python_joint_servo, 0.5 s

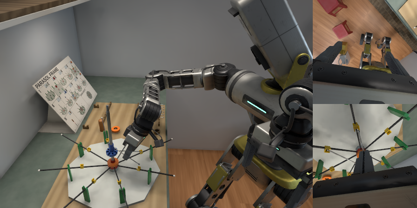R joints 70 46 -75 113 54 -91 -70, 484 -191 123, 40 -10 -91, 68 70 22, 2. L joints 119 58 -82 129 124 -104 77, 282 198 322, 0 0 -100, 0 -100 0, 110. Torso joints 366. Base. Camera 650 372 701, -38 -77 -52, -90 43 3
right.servo_j([1.225, 0.795, -1.312, 1.969, 0.935, -1.583, -1.218])
right.gripper.move(0.002)
left.servo_j([2.081, 1.008, -1.432, 2.249, 2.157, -1.823, 1.338])
left.gripper.move(0.110)
torso.move(0.366)
base.move(0.000, 0.000, 0.000)

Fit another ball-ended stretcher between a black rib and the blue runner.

right.servo_j([1.203, 0.799, -1.322, 1.959, 0.912, -1.558, -1.217])
right.gripper.move(0.000)
